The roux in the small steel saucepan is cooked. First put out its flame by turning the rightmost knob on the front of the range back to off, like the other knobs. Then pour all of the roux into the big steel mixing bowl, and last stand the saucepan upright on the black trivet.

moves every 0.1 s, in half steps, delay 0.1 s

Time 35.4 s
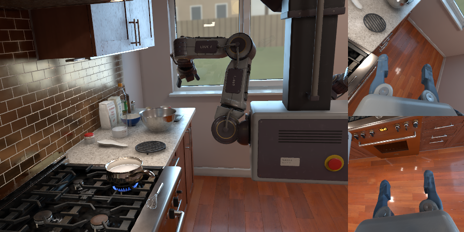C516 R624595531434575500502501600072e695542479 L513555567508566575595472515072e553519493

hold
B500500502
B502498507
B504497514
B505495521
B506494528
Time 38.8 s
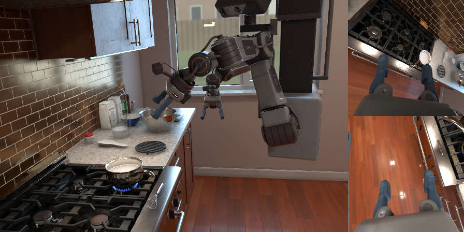C516 R534595557491575435401502515072e594542621 L484555451427566518498471596072e564519482

B508493532
B506495526
B505496518
B503497511
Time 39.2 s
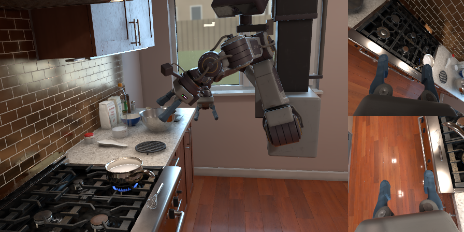C516 R529595554497575434400502506072e583542623 L488555444426566511489472595072e564519482

hold
hold
R500502500 L500502500
R498512501503496508500 L495508506508496497500
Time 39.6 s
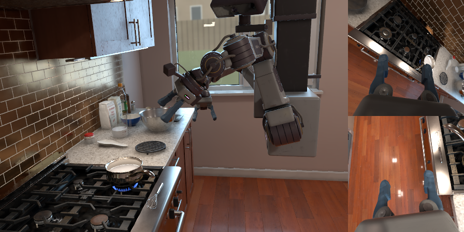C516 R528595554498575434400502505072e582542623 L489555444426566510488472595072e564519482

R497528502508492517497 L491516515517490492500
R495556506516482531500 L482532529533480484500
R492582509524474544494 L475548542548468478500
R491610512535464559500 L466564557562458472500
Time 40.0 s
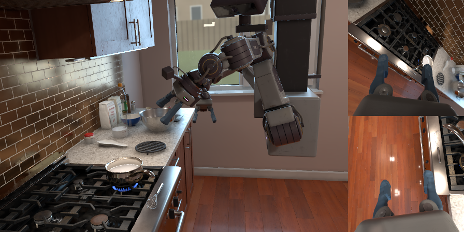C516 R527602554492579439401489498066e581542622 L487559447429569513477460589072e563519482

R490628513543456568497 L462572568574448468497
R491638515549450573500 L461576573578442467500
R491638515552446574497 L462574578580438466496
R494634515554444572500 L466572580579434464500
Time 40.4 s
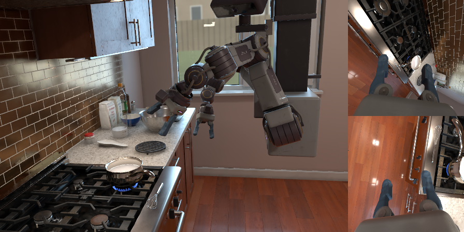C516 R526620556478585452412461472062e574542618 L482569456435573521451439562068e558521482

R497628515555444571497 L468568583579432464500
R498622514560444570500 L472566588577430463500
R501616514563446568497 L476562590576428464500
R501608514566446565500e414586455 L481560593573428464500
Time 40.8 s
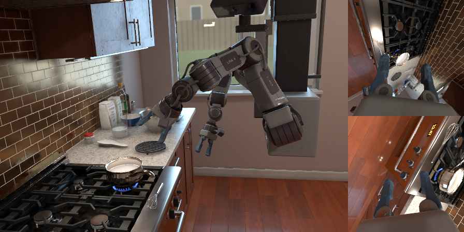C516 R524640558458585467444447436056e562549612 L477580469441575530424436511068e554523483

R499602516569450563497e419602454 L485556595572426462497
R498596517573452562500 L490554599570424463500e500508523
R496590518578456561497 L494550601570424463500e509500511
R498586520581460559500 L500548601567422463500e518490497
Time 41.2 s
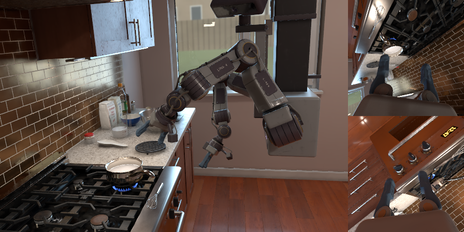C516 R524656560437576483481463409050e549564604 L474589484443574535420458458065e554524487

R495580519584466556497 L507544601566422464500e520486487
R492574519586470555500 L512538600564420465500e521484481
R491570517587474554497 L518536598565418467497e517488487
R488566517590478551500 L521532592565418470500e513490490
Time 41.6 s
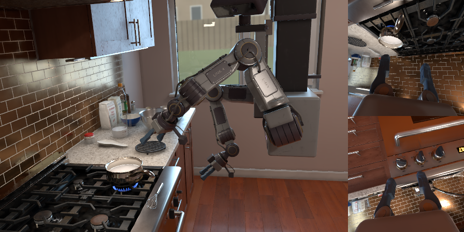C516 R522668563419558499504505400044e542583590 L475596499442573537442494419063e556522485

R484564515592482550497 L523530586565418473500e509494495
R477558516595488548500 L524528577565416473500e501496492
R471552515595492548497 L523528568566416474500e495500494
R467542513590496544500 L521528557568416477500e485504491
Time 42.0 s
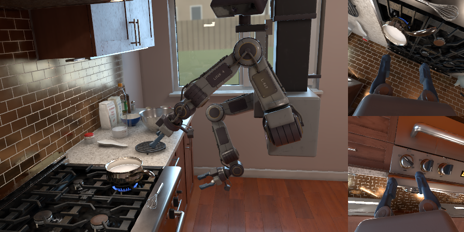C516 R518679567405528514505558419036e546605584 L478601514437570534490536407062e557522484

R466534511581498539500 L518530547568418480497e481510502
R469522509562500531500 L516538533569418482500e472516506
R476512506544500521500 L511542524569418482496e462522507
R485506504 L507548512565422483500e457526510
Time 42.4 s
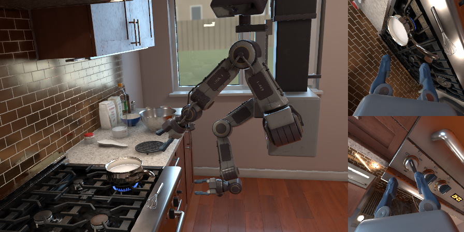C516 R513684568402503519493584446036e552617578 L481607520430566529533565431058e553524484

R492502503512500506500 L504550502559430485500
R497502502 L502544496546444487500
L502536496532460493500
L500522497519476495500
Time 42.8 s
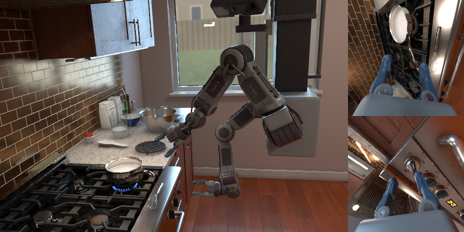C516 R512684569402500519490586451036e554619577 L481613520427564523554575463058e547528486

hold
hold
L499502498
hold
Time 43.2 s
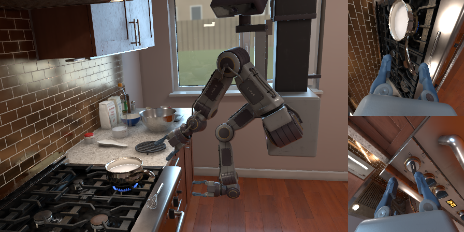C516 R512684569402500519490586450036e554619577 L481615520426564521558577472058e546528487

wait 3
R492502496 L497504500
R484506492502500499497 L490510500
R466510489503500500500 L479518499
R449514484503500500496 L468528497
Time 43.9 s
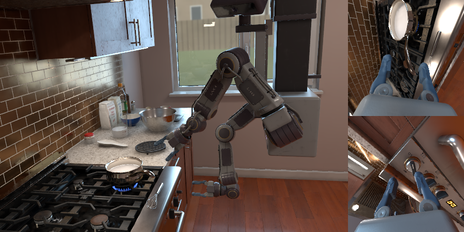C516 R511684568402500519490587451035e554619576 L481616520426564521558576472058e545530487

R435514485503502500500 L457536493
R432514487 L449542494
R437510493 L449544494
R448506498500500497500 L452540494
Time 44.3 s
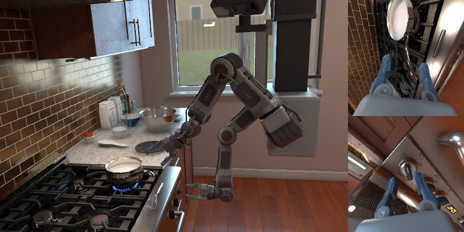C516 R501687566402499520489587452032e556622571 L474622519426564521558576472058e538535487

R461502502 L464532495
R474500502 L475522497
R486500501 L486514498
hold
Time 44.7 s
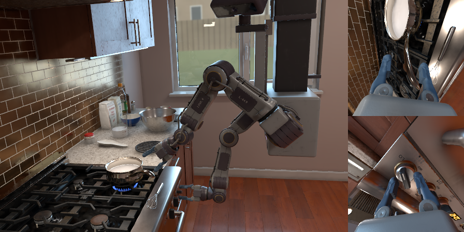C516 R495687566402500520490587452032e556622569 L468627518426564521558576471058e534539487

hold
R498502501500500500468
hold
R500500500
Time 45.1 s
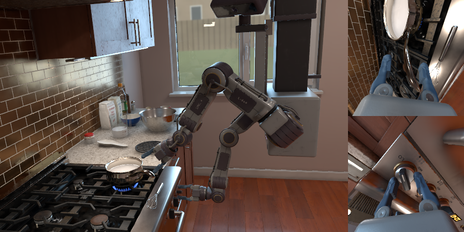C516 R495687566402500520490587452031e556622569 L468627518426564521558576472058e534540487

hold
hold
hold
hold
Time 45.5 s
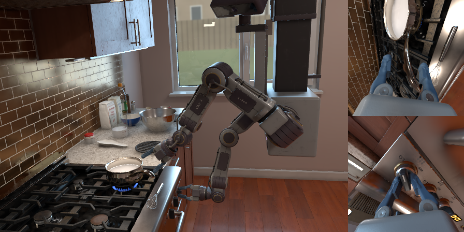C516 R495687566402500520490587452014e556622569 L468627518426564521558577472058e534540487

hold
hold
hold
R502502499475500504500
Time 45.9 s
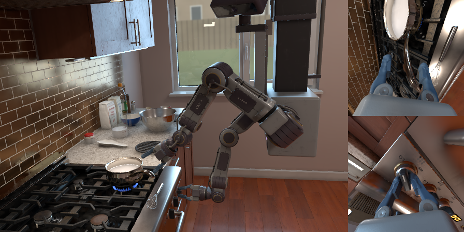C516 R495687566402500520490587452013e556622569 L468627518426564521558577472058e534540487

R502502499447500510500
R502502499412500517500
R502502499386498523500
R502502499370498525500
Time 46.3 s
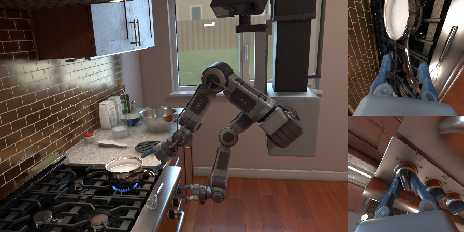C516 R495687566402499520484564425013e556622571 L468627518426564521558577472058e534540487

R502504499361498527500
R500504497358498526500
R500504497357498528500
R500504497357498528500
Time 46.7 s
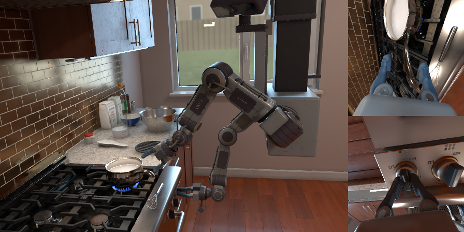C516 R495687567402499520480495402013e556622574 L468627519426564521558577472058e534540487

R500504497357498528500
R499504496357498528500e527528515
R501504494355498529500
R501504494355498529500
